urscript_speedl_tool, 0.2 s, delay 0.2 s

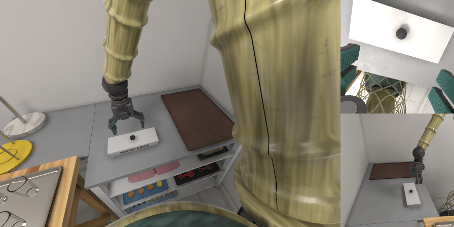R -195 460 427, 2 100 -2, 95 -1 31, 112. Base. Head -24 41. Camera 1479, 0 66 75, 100 0 0

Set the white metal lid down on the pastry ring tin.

speedl(in_tool([-0.007, 0.002, -0.006, 0.00, 0.00, 0.00]), a=5)
rq_move(0)
set_base([0.000, 0.000, 0.00])
set_head([0.00, 0.00])
